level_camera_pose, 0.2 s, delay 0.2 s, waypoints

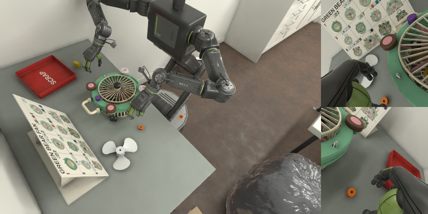R -284 883 931, 0 100 1, -68 1 -74, 57, tips 15 12 124, 24 83 125, 6 85 125, -10 40 66, -21 39 59. L -13 850 609, -1 100 0, 72 0 69, 62, tips 15 -10 125, 24 -88 126, 6 -86 126, -10 -40 66, -21 -39 59. Base. Camera 962, 9 79 60, 99 -12 0
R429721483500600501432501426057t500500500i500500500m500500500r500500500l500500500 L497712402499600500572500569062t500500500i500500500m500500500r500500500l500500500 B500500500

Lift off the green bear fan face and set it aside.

R422709491500600501433501426047t500506500i500494500m500493500r500501500l501500500 L487697415499600501581500559052t500496500i500507500m500507500l501500500 B500500501
